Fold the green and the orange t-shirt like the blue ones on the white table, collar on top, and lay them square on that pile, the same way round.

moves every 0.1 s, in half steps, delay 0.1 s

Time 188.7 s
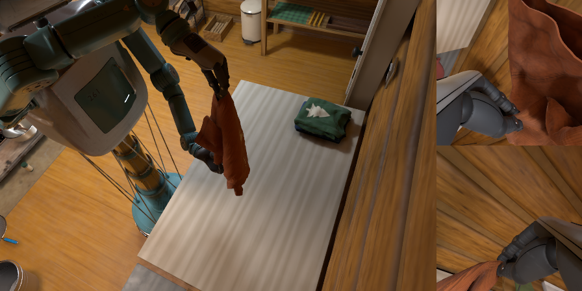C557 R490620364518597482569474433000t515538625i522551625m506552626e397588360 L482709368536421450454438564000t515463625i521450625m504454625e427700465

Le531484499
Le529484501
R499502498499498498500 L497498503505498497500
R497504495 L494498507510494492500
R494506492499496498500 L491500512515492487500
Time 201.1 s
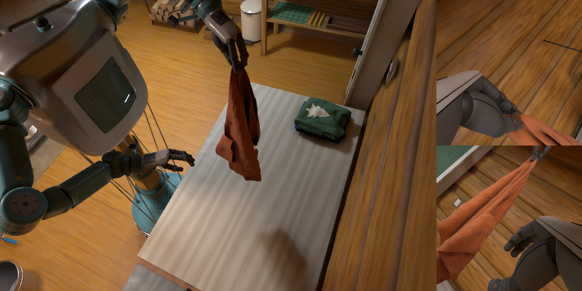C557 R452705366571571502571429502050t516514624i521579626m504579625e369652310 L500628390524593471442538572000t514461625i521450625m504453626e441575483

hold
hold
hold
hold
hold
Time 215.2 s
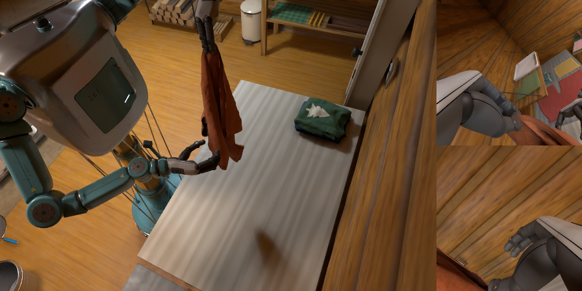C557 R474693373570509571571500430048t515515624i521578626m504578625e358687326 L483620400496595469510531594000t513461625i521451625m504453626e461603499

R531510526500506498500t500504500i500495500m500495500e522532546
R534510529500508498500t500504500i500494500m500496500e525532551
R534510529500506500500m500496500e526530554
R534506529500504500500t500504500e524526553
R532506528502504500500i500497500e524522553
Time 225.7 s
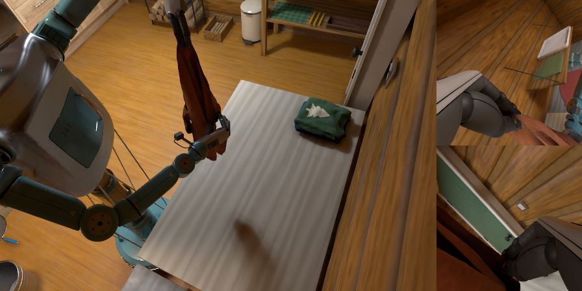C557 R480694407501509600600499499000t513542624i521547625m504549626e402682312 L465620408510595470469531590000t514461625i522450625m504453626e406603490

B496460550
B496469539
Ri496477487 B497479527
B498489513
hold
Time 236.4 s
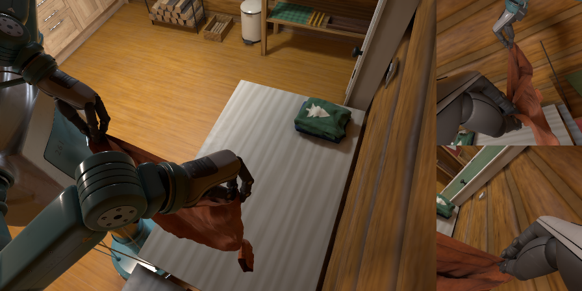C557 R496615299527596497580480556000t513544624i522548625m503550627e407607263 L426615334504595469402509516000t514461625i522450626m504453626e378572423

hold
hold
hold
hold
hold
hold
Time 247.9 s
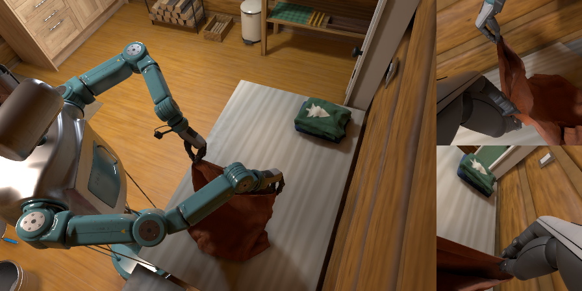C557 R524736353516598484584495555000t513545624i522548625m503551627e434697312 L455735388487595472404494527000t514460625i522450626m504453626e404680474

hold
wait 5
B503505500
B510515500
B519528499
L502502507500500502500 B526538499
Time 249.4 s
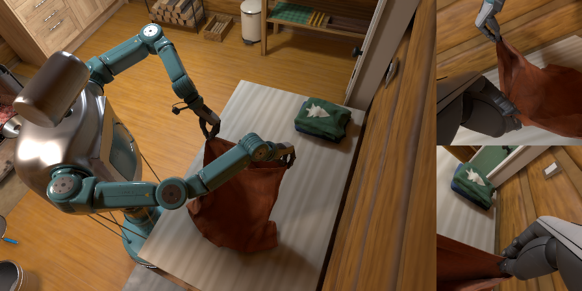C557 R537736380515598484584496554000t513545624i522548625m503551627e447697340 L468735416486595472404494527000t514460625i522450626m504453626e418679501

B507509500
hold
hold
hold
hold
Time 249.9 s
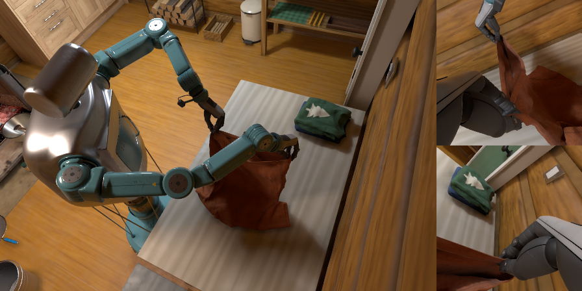C557 R540735386516598484584495554000t513545624i522548625m503551627e451697346 L471735421486595472404494527000t514460625i522450626m504453626e421679507

hold
hold
hold
hold
hold
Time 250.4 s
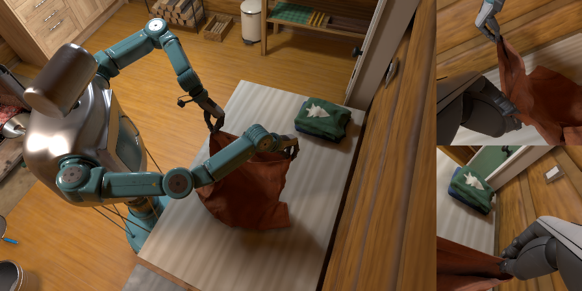C557 R541736386516598484584495554000t513545624i522548625m503551627e451697346 L471735422486595472404494527000t514460625i522450626m504453626e421679507

R500500500 L500500500
hold
hold
hold
hold
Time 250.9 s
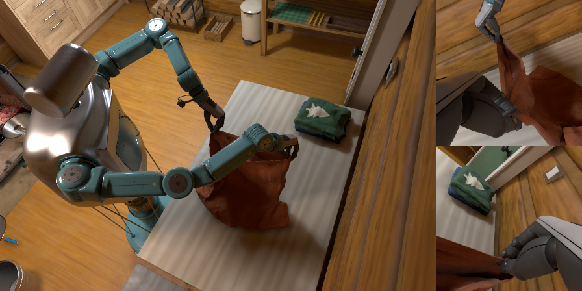C557 R541736386515598484584495554000t513545624i522548625m503551627e451697346 L472735422486595472404494527000t514460625i522450626m504453626e421679507

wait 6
L500498500
R500498498e503504497 L500496500e500502500
Re503508495 Le501504502
R500498498e506512493 Le501508502
Re506514493 Le501510502
Re508518492 Le501514502
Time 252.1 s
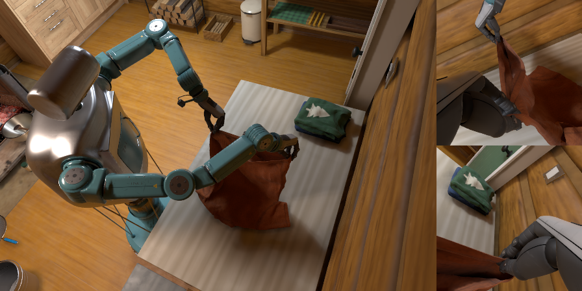C557 R541736386516598484584495554000t513545624i522548625m503551627e451698345 L472735422486595472404494527000t514460625i522450626m504453626e422680507

R500496500e508520492 Le503514503
R500496500e510522492 L498498500e503518503
Re510522492 Le503518505
Re511524490 Le503520503
Re513526491 Le505522503
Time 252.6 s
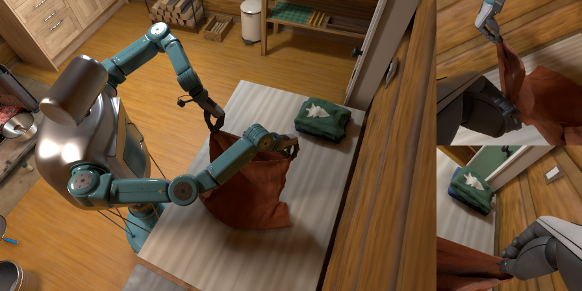C557 R541736386516598484584495554000t513545624i522548625m503551627e454704343 L472735422486595472404494527000t514460625i522450626m504453626e422685508

Re512526493 Le505524503
Re512524495 Le505524503
Re512522495 Le505522503
Re514524495 Le506522501
Re514526495 Le506524501
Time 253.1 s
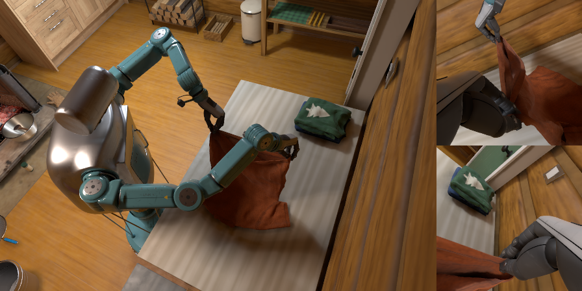C557 R541735386516598484584495554000t513545624i522548625m503551627e457711342 L472735422486595472404494527000t514460625i522450626m504453626e424691509

Re513524497 Le508524502
Re511520497 L500500500e506522501
R499498498e509516498 Le506518501
Re509514498 Le506516501
Re506512499 L498502500e504514501
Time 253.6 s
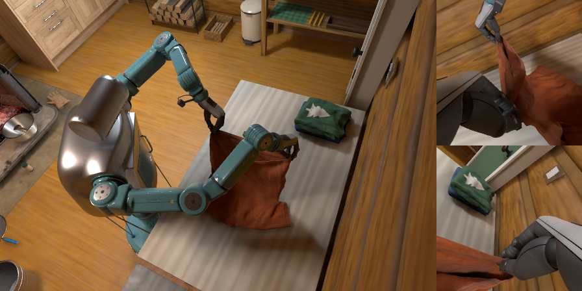C557 R541736386516598484584495554000t513545624i522548625m503551627e460717341 L472735422486595472404494527000t514460625i522450626m504453626e426697509

Re506510499 Le504512501
hold
R500502498 L500502500
R500500498
hold
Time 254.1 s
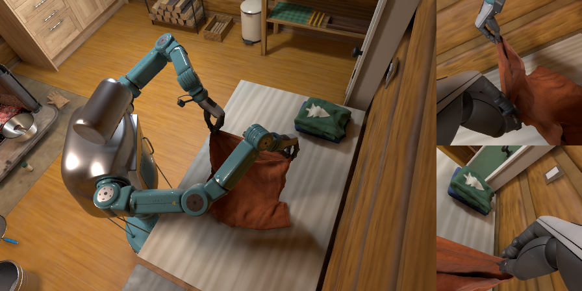C557 R541735386516598484584495554000t513545624i522548625m503551627e461719341 L472735422486595472404494527000t514460625i522450626m504453626e426699509

hold
hold
R500500500
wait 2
R499500498 L498502500
R497500495 L497502497 B501501500
R496500491 L495502495 B502503500
R496502491 L496502493 B503504500
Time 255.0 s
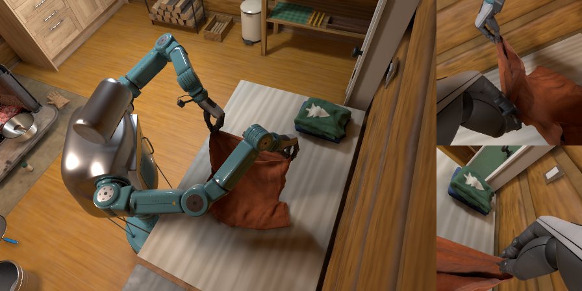C557 R540735386516597484584495554000t513545624i522548625m503551627e461719341 L471735422486595472404494527000t514460625i522450626m504453626e426699509

R494502490 L494502492 B504504500
R493500486 L493502488 B504505500
R492500484 L491502486 B505506500
R489500485 L489500485 B505507500
R490502483 L489502485 B506507500
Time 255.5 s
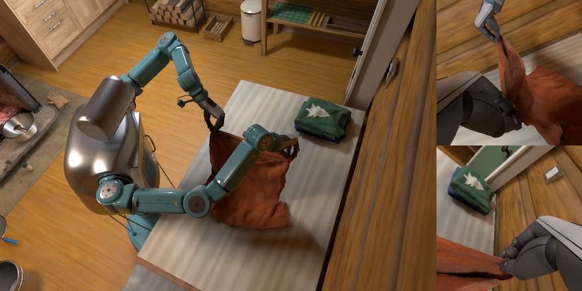C557 R541735386516597484584495554000t513545624i522548625m503551627e463721340 L471735422486595472404494527000t514460625i522450626m504453626e429698510

R489502479 L488502483 B506508500
R487500478 L488502481 B507508500
R485500478 L487500478 B507509500
R485500476 L485500476 B508510500
R486502474 L483502475 B509511500
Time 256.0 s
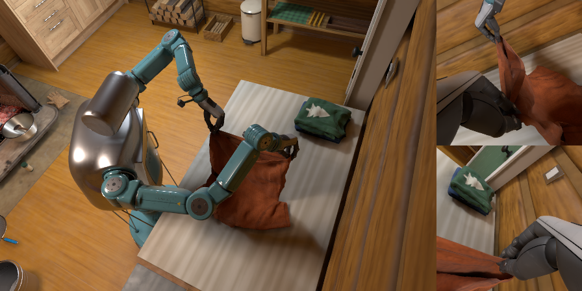C557 R540736386516598484584495554000t513545624i522548625m503551627e465723339 L472735422486595472404494527000t514460625i522450626m504453626e434697512

R484500473 L483502475 B509511501
R484502472 L483502475 B509511501
R482500471 L482502473 B509511500
R480500471 L482502471 B510512500
R481500469 L482502471 B510513500
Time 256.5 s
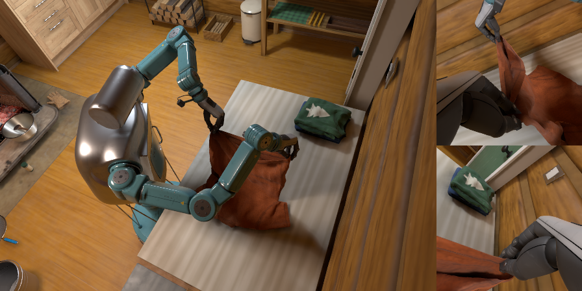C557 R541736387516597484584495554000t513545624i522548625m503551627e467725339 L471735422486595472404494527000t514460625i522450626m504453626e440695514

R483500469 L480500471 B510513500
R481500469 L478500470 B510513500
R479500468 L481500469 B511513500
R479502466 L481502469 B511513500
R481502469 L480502471 B511513500
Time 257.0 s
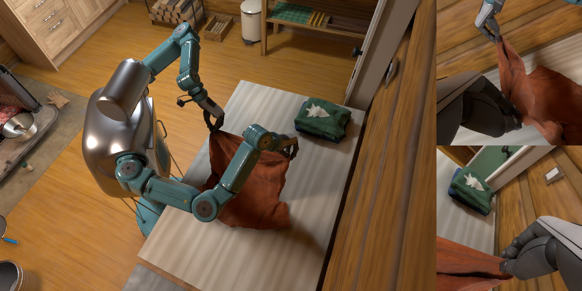C557 R540735387516597484584495554000t513545624i522548625m503551627e469727339 L471735422486595473404494527000t514460625i522450626m504453626e447692516

R481500469 L478502470e503486472 B510513500
R481498469 L481500469e503486472 B510513500
R479500466 L481500469e503488470 B510513500
R481500469 L480500471 B510512500
R480502471 L480502471 B510512500
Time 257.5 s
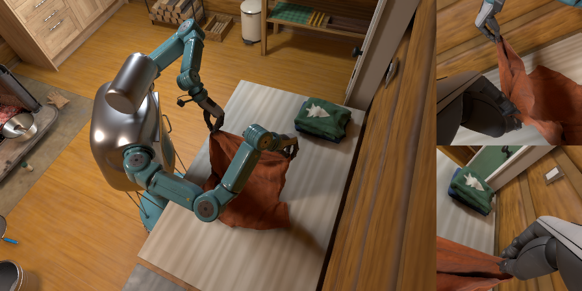C557 R540735387516597484584495554000t513545624i522548625m503551627e470729339 L471735422486595473404494527000t514460625i522450626m504453626e452689516

R481500469 L482500471 B510512501
R482500471 L482500471 B510512501
R482500473 L482500473 B509511500
R484500473 L484500473 B509511500
R484500473 L484500473 B508510500
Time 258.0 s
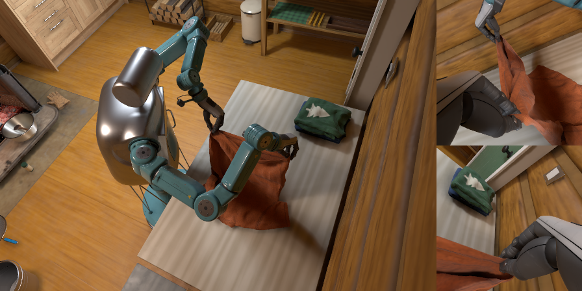C557 R540736387516598484584495554000t513545624i522548625m503551627e471730340 L471735422486595473404494527000t514460625i522450626m504453626e458687516

R485500476 L485502478 B508510500
R485500476 L485502478 B508509500
R487500478e482494479 L486500480 B507509500
R488502481 L488500481 B506508500
R488500483 L488500483 B506507500
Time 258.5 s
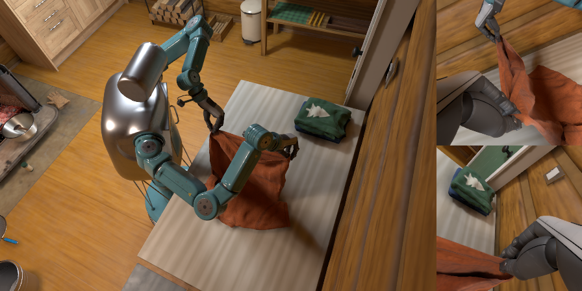C557 R540736387516598484584495554000t513545624i522548625m503551627e470731341 L471735422486595473404494527000t514460625i522450626m504453626e461686516

R490500483 L489502485 B505506500
R492500484 L493502486 B505506500
R491500487 L491500487 B504505500
R492500490 L492500490 B503504500
R494500490 L494502490 B503504500
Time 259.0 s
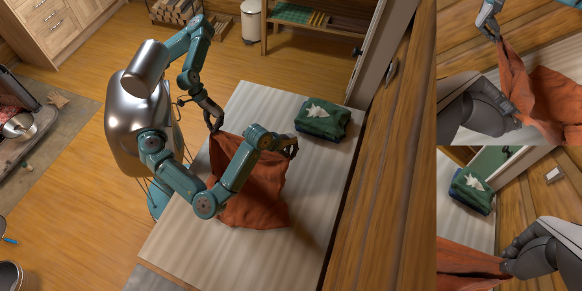C557 R540736387516598484584495554000t513545624i522548625m503551627e469730341 L471735422486595472404494527000t514460625i522450626m504453626e464685515

R496500493 L496502493
R497500495 L497500497 B501502500
L497500497
hold
hold
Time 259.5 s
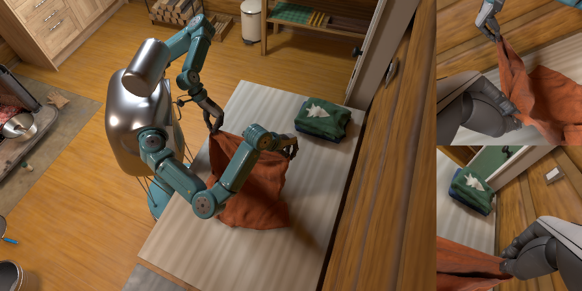C557 R540735387516598484584495554000t513545624i522548625m503551627e469730342 L471735422486595472404494527000t514460625i522450626m504453626e464685515

R500500500 L500500500
hold
hold
hold
hold
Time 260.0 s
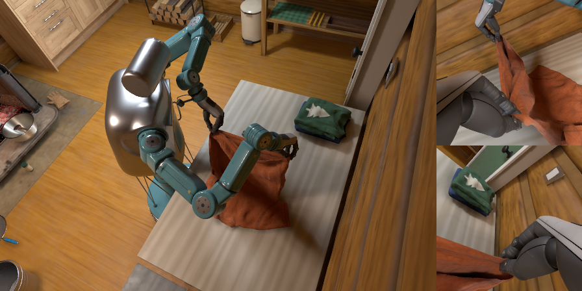C557 R540735387516598484584495554000t513545624i522548625m503551627e469730342 L471735422486595472404494527000t514460625i522450626m504453626e464685515

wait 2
R501506502 L501504502500502498500
R504510509500500502500 L502508507499506496500
R507518514497500503500 L503514511499508496500
R510522519495500503500 L506518516498510493500
R511526521495502503500 L508522518498514491500
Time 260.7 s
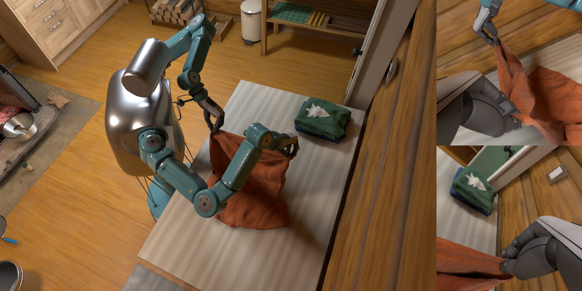C557 R541738389514598483584497554000t513545624i522548625m503551627e470731343 L472737424488595473405497531000t514460625i522450626m504453626e465686517

R511528523497502505500 L508526518498516491500
R512528526497500505500 L507526520498516489500
R512530526497500505500 L507526520498516489500
R512530526495502505500 L507526520498516489500
R513528524 L509528521498514491500
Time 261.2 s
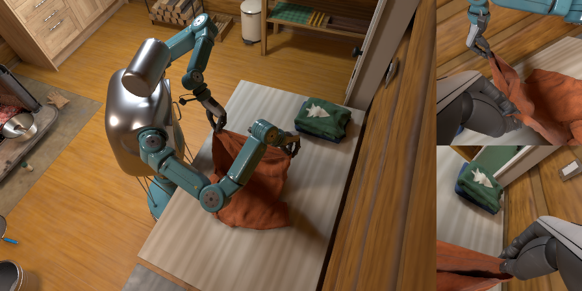C557 R544745395510597480584503554000t513545624i522548625m503551627e474733348 L474743429494596472410507544000t514460625i522450626m504453626e466691525

R513528524497500503500 L509528521498514491500
R513530524497500505500 L509528523498516489500
R513530524495500505500 L509526523498516489500
R512528526495502505500 L509526523498516489500
R512528526497502503500 L507528520498514491500e496522532
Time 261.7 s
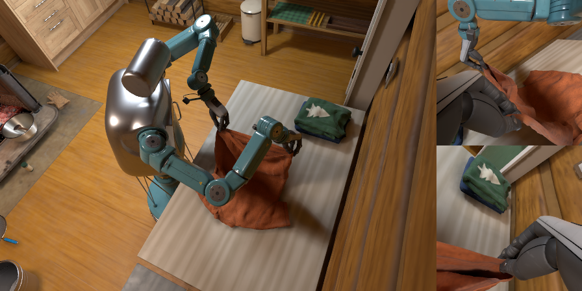C557 R547752401506597476584508553000t513545624i522548625m503551627e478735354 L477750434498596471417515554000t514461625i522450626m504453626e467698534

R513530524497500503500 L509528523498514491500
R513530522495500505500 L509528523498516489500
R513532524495500505500 L511530523498516489500
R513530524495500503500 L511530523498514489500
R511530523495502503500 L509528523498514489500
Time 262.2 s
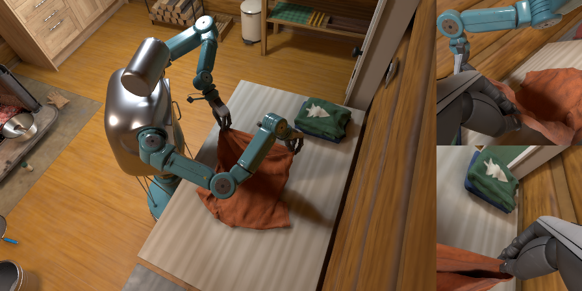C557 R550761408502596472584514552000t513545624i522548625m503551627e481737361 L480758441504595469428524566000t514461625i522450626m504453626e466705543

R511530523495502503500 L509528523498516491500
R513530524495500503500 L511530523496516493500
R513530524495500503500 L511530523496516493500
R513528524 L510530525496516491500
R513528522496500501500 L508530525496516491500
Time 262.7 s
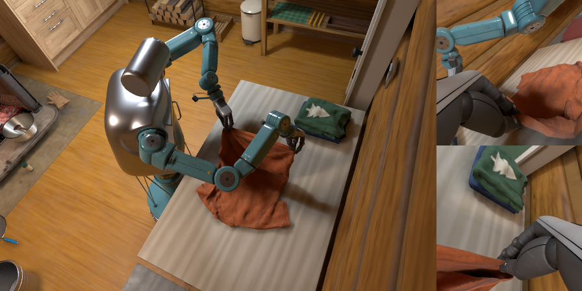C557 R553769414499595468585518550000t513545624i522548625m503551627e484739368 L482766446507594466441532574000t514461625i522450626m504453626e464713552

R513532524495500503500 L508530525496516493500
R513530524495502503500 L510530525496516493500
R513530524496502501500 L512530526496516493500
R513530522496500501500 L510534525496516493500
R511532521495500503500 L510534525496516493500
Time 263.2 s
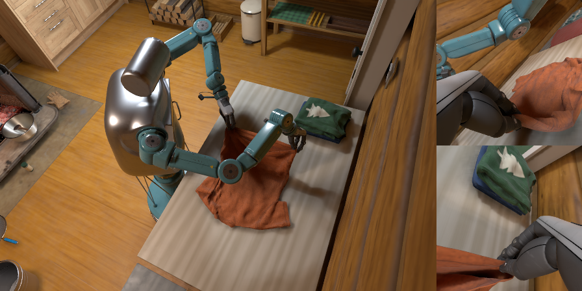C557 R556777420496593464585522549000t513545624i522548625m503551627e486741376 L485774453509592461455539580000t514461625i522450626m504453626e459718559

R511530521495500503500 L510534527496516493500
R513530524496500501500 L512534528496516493500
R513530524496500501500 L512536528496514491500
R511532523496500501500 L512536528496514491500
R511532521495502503500 L512538528494514492500
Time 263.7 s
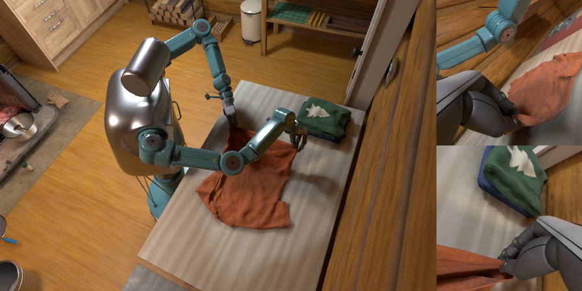C557 R559784425495592461584525548000t513545624i522548625m503551627e488742385 L488782459509589456469544584000t514461625i522450625m504453626e456721563

R511532521495502503500 L512540528493512494500
R510528519496500501500 L511540529493510494500
R508524516496500501500 L510536527493508494500
R507520512 L507530520495506495500
R505514512 L505522514497506497500
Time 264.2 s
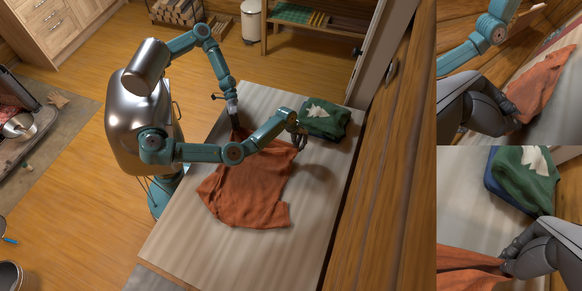C557 R562793431492590457584529546000t513545624i522548625m503551627e488743396 L491793467510585449481552583000t514461625i522450625m504453626e455727565

R503508505 L502512507
hold
hold
R500500500
hold
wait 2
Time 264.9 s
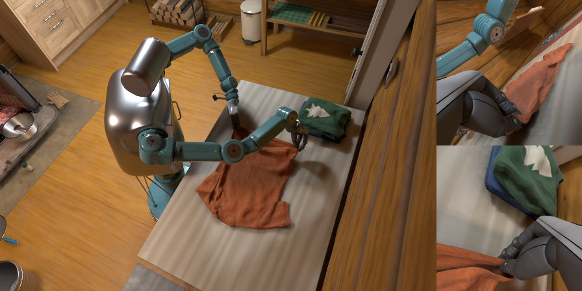C557 R562794432492590457584529546000t513545624i522548625m503551627e488743398 L492795468510585448483553583000t514461625i522450625m504453626e455729565

R502500500 L500500502
Rt506525487i496483491m502489493 Lt505470485i497519490m501507494
R503500503t503502497i499501498m501507498 L501500504t503492495i499500498m500491498
R503502503t502481501i499521501m501519498 L501502504t502515500i499482501m500478500
R503502503t502473501i499522501m501521498 L499502504t501522500i499479500
R501502502t503472501i498523500m501516499 L499502504t501523501i499478499m500481500
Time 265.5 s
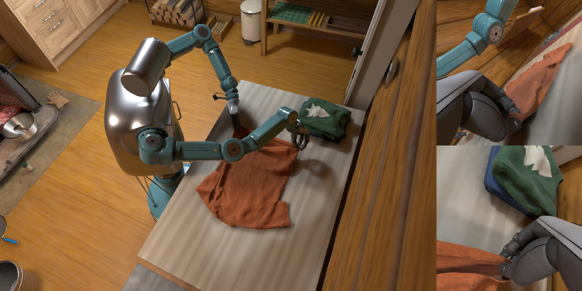C557 R563794432492590457584529546011t514536624i522560625m503563626e488742400 L492795468510585448483553583012t515466624i521440626m504438625e455728565

R501502502t501487500i499511499 L501502504t500511500i500489499m500491500
R503502503t500497500i500504499 L501502504t500503500i500496500m500496500
R503502503 L499502504
R503502503t499502500 L499502504t500499500
R501502502 L499502504
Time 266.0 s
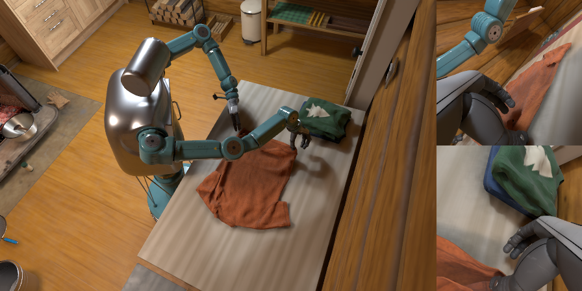C557 R564795433492590457584529546042t515518624i521575625m504575625e488742401 L492796470510585448483553583041t515481624i521425625m504425625e454729565

R501500502m500499500 L501500506
R503498505500500498500 L499492514502498499500
R506492510503500497500 L496482524506496499500
R509486514508500494500 L494474534508496502500
R510482517511500490500i500500501 L497466538510494502500
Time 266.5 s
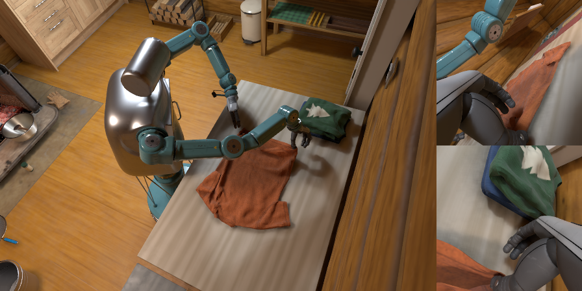C557 R565794434494591458584527546040t515519624i521575625m504574625e488741403 L491793474511586451482551584040t515481624i521425625m504425625e452726567

R513480515511500490500 L502464533509486504500
R510476517511500488500 L507464524509478504500
R507474512513502489500 L508464518509474506500
R503476505513504489500 L508464516509474506500
R500476500514504491500e504506460 L507466514507476506500
